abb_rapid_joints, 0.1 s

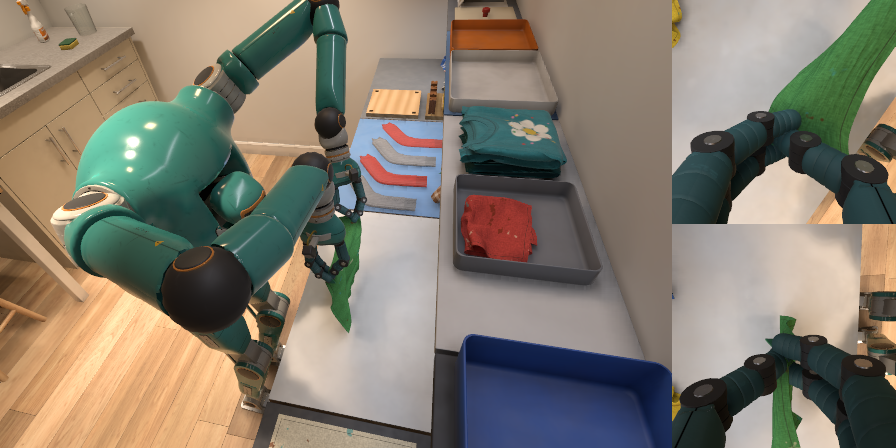R joints 105 51 -86 120 95 -86 -90, 367 -107 252, 9 -16 -98, -100 0 -9, 0, tips 0 -3 145, 12 0 144, -12 3 147. L joints 120 67 -124 135 -115 29 -42, 375 104 213, 27 -39 -88, -82 -58 0, 0, tips 0 0 143, 12 3 145, -12 -2 146. Torso joints 486. Base. Camera 526 -557 877, -20 67 -71, 97 22 -7
T_ROB_R: MoveAbsJ [104.6,50.8,-85.5,120.1,94.9,-86.5,-89.7], vmax, fine, tool0;
T_ROB_R: g_MoveTo 0.0;
T_ROB_R: Set_thumb [0.0,-2.9,145.3];
T_ROB_R: Set_index [11.5,0.2,144.3];
T_ROB_R: Set_middle [-11.5,2.7,147.0];
T_ROB_L: MoveAbsJ [120.1,66.5,-123.8,134.8,-114.5,28.6,-41.8], vmax, fine, tool0;
T_ROB_L: g_MoveTo 0.0;
T_ROB_L: Set_thumb [0.0,-0.1,143.0];
T_ROB_L: Set_index [11.5,3.2,144.6];
T_ROB_L: Set_middle [-11.5,-2.4,146.2];
Set_torso [485.5];
Set_base [0.0,0.0,0.0];

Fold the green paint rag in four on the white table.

T_ROB_R: MoveAbsJ [103.5,50.0,-87.0,118.2,93.0,-85.2,-90.9], vmax, fine, tool0;
T_ROB_R: Set_thumb [0.0,25.7,125.7];
T_ROB_R: Set_index [11.5,-18.5,133.2];
T_ROB_R: Set_middle [-11.5,-21.4,132.7];
T_ROB_L: MoveAbsJ [116.1,65.1,-122.8,132.7,-118.4,28.4,-40.2], vmax, fine, tool0;
T_ROB_L: Set_thumb [0.0,-22.7,127.7];
T_ROB_L: Set_index [11.5,22.1,132.6];
T_ROB_L: Set_middle [-11.5,19.3,133.9];
Set_base [0.0,0.1,0.0];
